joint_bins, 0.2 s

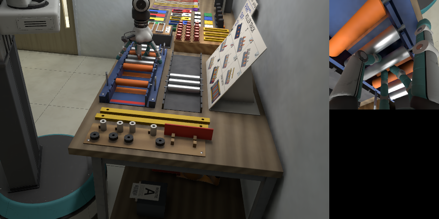R joints 3 36 122 9 21 -80, 496 -9 849, 3 5 -100, 36 93 6, 30, tips 0 -24 146, 100 -32 140, 12 19 145, -13 19 146, -90 -29 145. Torso joints 728. Base. Camera 221 -1242 1425, 26 78 -56, 96 -27 6

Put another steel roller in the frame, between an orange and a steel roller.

128 128 128 128 128 128 58 128 127 128 128 128 128 128 128 128 128 128 127 128 128 128 128 128 128 128
